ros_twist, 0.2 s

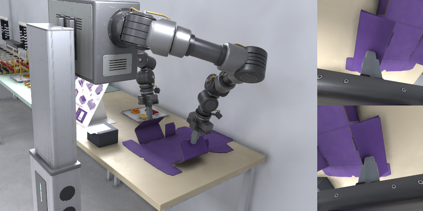R 424 -217 117, 0 26 -97, -3 -96 -26, 0. L 430 94 118, 0 -27 -96, -2 -96 27, 0. Base. Camera -568 -1089 716, 63 71 -32, 76 -65 6

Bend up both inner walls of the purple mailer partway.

right_twist: {linear: {x: -0.002, y: -0.100, z: -0.002}, angular: {x: -0.15, y: 0.01, z: 0.04}}
right_gripper: {position: 0.000}
left_twist: {linear: {x: -0.002, y: 0.096, z: -0.004}, angular: {x: 0.14, y: -0.02, z: 0.00}}
left_gripper: {position: 0.000}
cmd_vel: {linear: {x: 0.000, y: 0.000}, angular: {z: 0.00}}
